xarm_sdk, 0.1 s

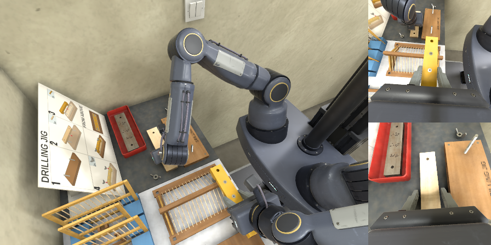R 474 -249 818, 3 -59 -81, -100 -4 0, 58. L 368 63 965, 0 -63 -78, -100 0 0, 36. Base. Camera 562 177 1530, -25 -57 -78, -91 42 -2
right.set_servo_cartesian([473.5, -248.5, 817.6, -179.7, -36.3, -87.6])
right.set_gripper_position(448)
left.set_servo_cartesian([367.9, 63.4, 965.3, -179.8, -38.7, -90.2])
left.set_gripper_position(275)
base.move(0.0, 0.0, 0.0)

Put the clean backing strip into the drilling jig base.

right.set_servo_cartesian([473.2, -248.5, 817.1, -179.7, -36.3, -87.6])
right.set_gripper_position(139)
left.set_servo_cartesian([368.0, 63.4, 965.3, -179.9, -38.7, -90.2])
left.set_gripper_position(199)
base.move(0.0, 0.1, 0.0)
